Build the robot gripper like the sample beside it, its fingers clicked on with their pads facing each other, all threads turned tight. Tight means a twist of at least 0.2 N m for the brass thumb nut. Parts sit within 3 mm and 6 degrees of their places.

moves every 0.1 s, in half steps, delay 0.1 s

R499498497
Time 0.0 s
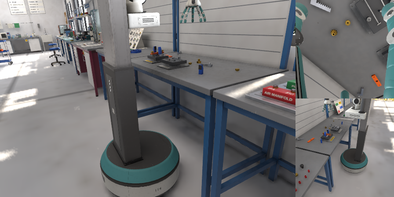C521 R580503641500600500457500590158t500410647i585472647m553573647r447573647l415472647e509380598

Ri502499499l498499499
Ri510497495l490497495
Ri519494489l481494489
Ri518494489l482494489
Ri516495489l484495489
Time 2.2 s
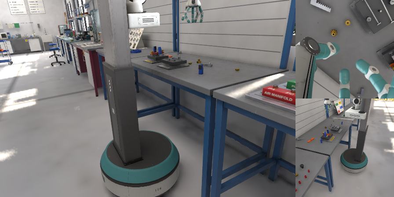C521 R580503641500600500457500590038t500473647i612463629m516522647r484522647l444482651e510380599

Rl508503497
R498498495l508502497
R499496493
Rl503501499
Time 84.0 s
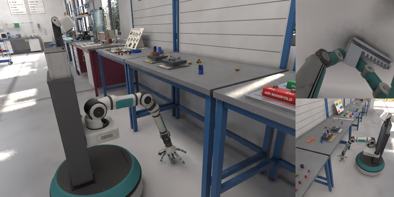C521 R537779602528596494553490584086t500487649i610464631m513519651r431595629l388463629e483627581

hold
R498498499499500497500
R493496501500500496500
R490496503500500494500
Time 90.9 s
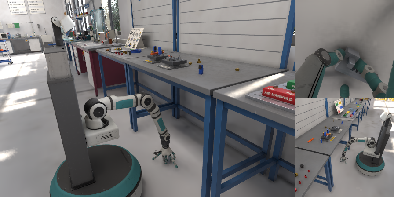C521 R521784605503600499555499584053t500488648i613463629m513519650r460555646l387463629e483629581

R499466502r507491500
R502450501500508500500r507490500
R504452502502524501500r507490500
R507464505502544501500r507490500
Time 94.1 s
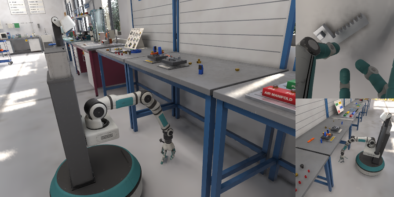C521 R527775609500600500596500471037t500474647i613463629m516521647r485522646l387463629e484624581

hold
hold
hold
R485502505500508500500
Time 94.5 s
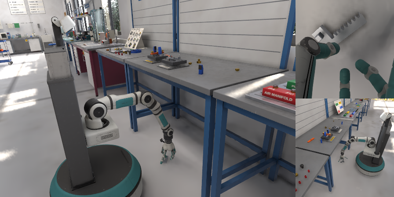C521 R527775609500600500595500467037t500474647i613463629m516521647r485522646l387463629e484624581

R471508508500518500500
R471516508500518500500
R478522506502512501500
R488526504502506501500
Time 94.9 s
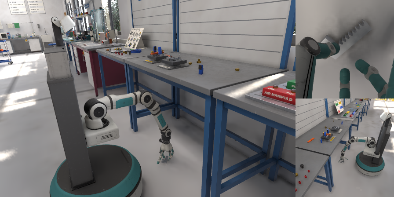C521 R522778610500600500591500458037t500474647i613463629m516521647r485522646l387463629e482625583

R496526500
R500524500
R500522500
R500512500
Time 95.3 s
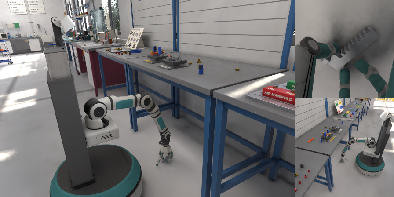C521 R521784611500600500590500456037t500474647i613463629m516521647r485522646l387463629e482630583

hold
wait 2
Rt500504501m498498500r502497500
hold
Rm498498500
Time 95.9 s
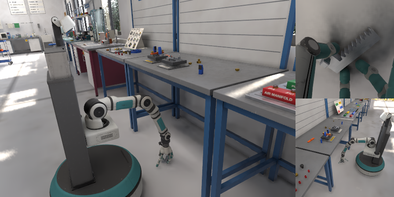C521 R521785611500600500590500456036t500474647i613463629m515521647r485521646l387463629e482632583

Rt500504500m498498500r502498500
Rt500504500m498497500r502498500
Rt500504500r502497500
Rt500504500m499497500
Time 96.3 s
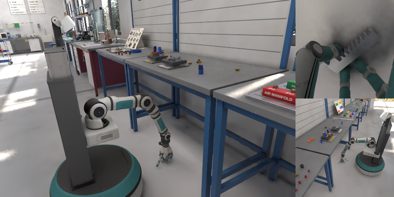C521 R521785611500600500590500456028t500479648i613463629m513518647r487518647l387463629e482632583

Rt500505500m498497500r501497500
Rt500505500r501497500
Rt500505499m498498500
Rt500505499m498498500r501497500
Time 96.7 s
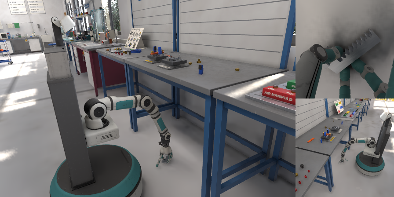C521 R521785611500600500590500456022t500482649i613463629m511515647r488517647l387463629e482632583

Rt500505499m498498500
Rt500505499m499497500r500496500
R501496498
R501490498
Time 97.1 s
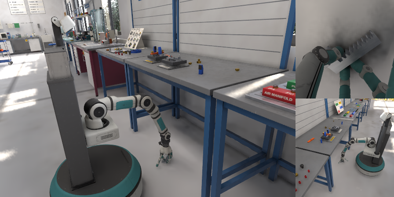C521 R521785611500600500590500456021t500484650i613463629m510515648r488517649l387463629e482632583

R502482501
R502476501
R498476499
R500476500
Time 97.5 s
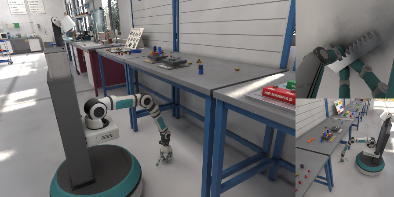C521 R521782610500600500590500456021t500484650i613463629m510515648r487517649l387463629e482629583

R500484500
R500492500
hold
hold
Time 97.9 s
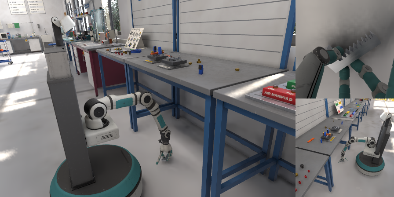C521 R521779610500600500590500456021t500484650i613463629m510515648r487517649l387463629e482626583

R494476493500496500500
R487450484500492500500
R484428476501488498500
R479420472500486500500
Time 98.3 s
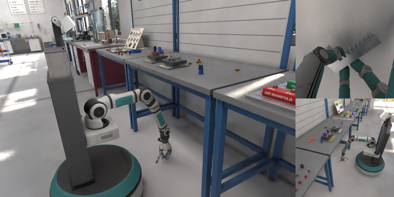C521 R519772608500600500592500460021t500484650i613463629m510515648r487517649l387463629e482620583

R476412469500484500500
R477410467500482500500
R476408464497480501500
R476408462497478501500
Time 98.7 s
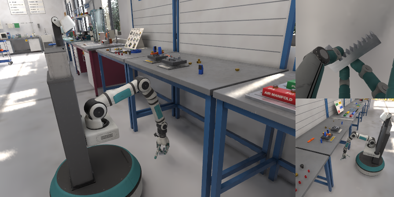C521 R514754602501600501596499472021t500484650i613463629m510515648r487517649l387463629e481600580

R477408461500476500500
R478408459500474500500
R479408457499472502500
R479410455499472502500
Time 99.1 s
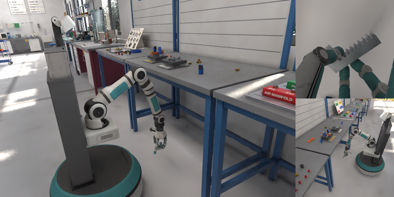C521 R509734593501600500600499490021t500484650i613463629m510515648r487517649l387463629e476580573

R479410455499470502500
R480410453499470502500
R480410453500472500500
R481410456500474500500
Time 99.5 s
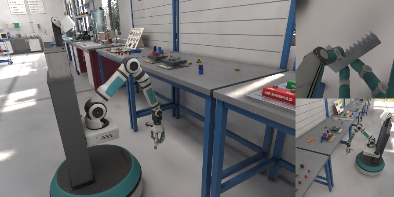C521 R505715583501600501599499512021t500484650i613463629m510515648r487517649l387463629e467562564

R481410456497476501500
R483412456497478501500
R484414459500478500500
R485418462500480500500
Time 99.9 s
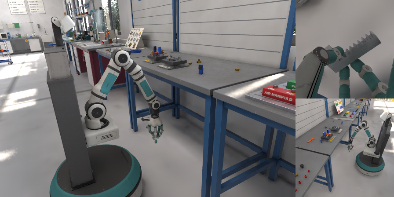C521 R501696574501600500595499530021t500484650i613463629m510515648r487517649l387463629e454548553

R489432469499486502500
R492450477499490502500
R494474487
R498490495500498500500
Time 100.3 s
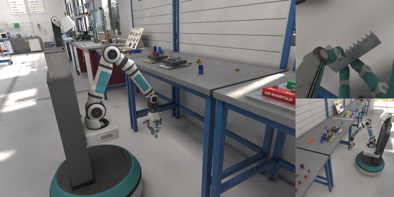C521 R499683568500600501592499539021t500484650i613463629m510515648r487517649l387463629e441540545

hold
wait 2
R498496499
R499490497e500490500
R501482498e502482501
